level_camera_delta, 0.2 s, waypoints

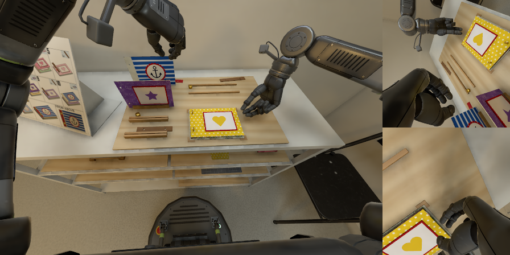R 204 348 321, -72 57 -39, 61 79 4, 22, tips 15 28 124, 24 65 125, 6 65 125, -10 41 66, -22 39 59. L -67 174 372, -18 82 54, -98 -16 -9, 9, tips 15 -35 124, 21 -59 126, 4 -59 125, -12 -60 122, -28 -62 109. Base. Head -3 47. Camera 1269, 1 82 57, 100 -1 0

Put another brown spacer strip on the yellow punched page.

R507479507503496499501t500500500i500500500m500501500r500500499l500500500 L500500500500500500501t500500500i500501499m500500500r500500500l500500500 B500500500
